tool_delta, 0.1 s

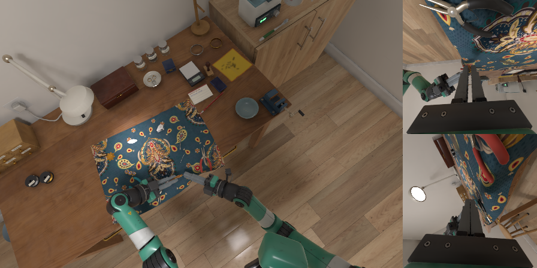R -147 897 114, -90 22 36, 0 85 -53, 0. L -202 890 98, 62 67 40, -55 0 84, 6. Base. Camera 1697, -9 95 31, 100 10 0

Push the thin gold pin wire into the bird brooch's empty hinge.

R502500499500500500500 L500500500500500500497 B500500500
